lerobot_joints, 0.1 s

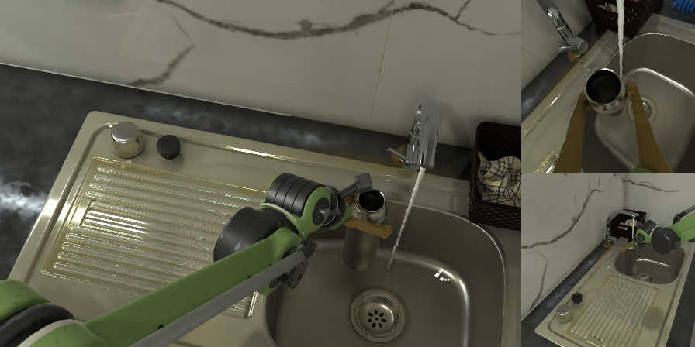R joints 21 19 134 -18 53 -151, 716 -326 64, 47 -45 -76, -69 -72 0, 70. Torso joints 136. Camera 107 -288 1103, 52 14 -84, 24 -97 -2
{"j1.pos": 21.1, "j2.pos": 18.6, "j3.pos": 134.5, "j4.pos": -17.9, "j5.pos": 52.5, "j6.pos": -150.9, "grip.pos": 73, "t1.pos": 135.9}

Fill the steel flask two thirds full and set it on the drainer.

{"j1.pos": 23.8, "j2.pos": 23.0, "j3.pos": 136.4, "j4.pos": -16.3, "j5.pos": 52.4, "j6.pos": -153.2, "grip.pos": 36, "t1.pos": 136.0}
